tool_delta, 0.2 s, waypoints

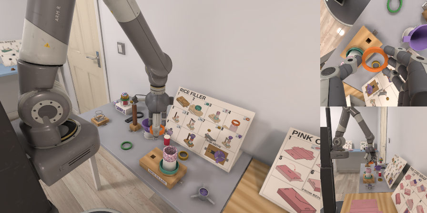R 0 458 622, 0 100 1, 3 -1 100, 62, tips 0 -40 175, 30 32 176, 0 45 178, -30 34 177. Camera 654, 2 49 87, 100 -3 0

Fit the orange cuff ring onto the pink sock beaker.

R466455501501499510486t500514497i500499500m500483498r500496499
